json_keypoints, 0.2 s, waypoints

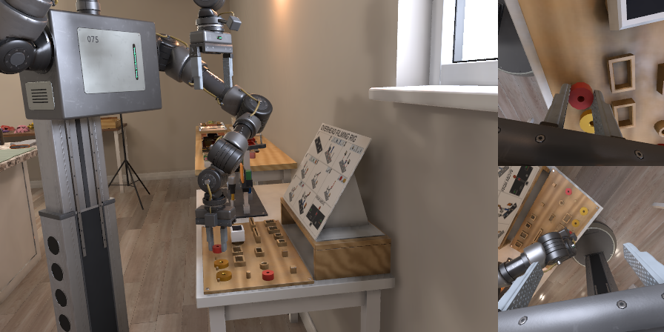R 456 28 508, 0 0 -100, 0 -100 0, 110. L 369 113 32, 1 0 -100, 97 25 0, 30. Base. Camera 1091 -810 512, -53 82 -20, 84 54 -4
{"right": {"points": [456.2, 27.7, 628.3, 456.1, 92.7, 508.3, 456.1, -37.3, 508.3]}, "left": {"points": [368.0, 113.5, 152.3, 392.8, 119.4, 32.4, 344.6, 107.0, 32.2]}, "base": [0.0, 0.0, 0.000]}

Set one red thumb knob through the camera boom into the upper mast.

{"left": {"points": [366.3, 129.2, 177.2, 377.2, 132.0, 57.2, 356.7, 125.9, 57.1]}, "base": [0.3, 0.0, 0.000]}
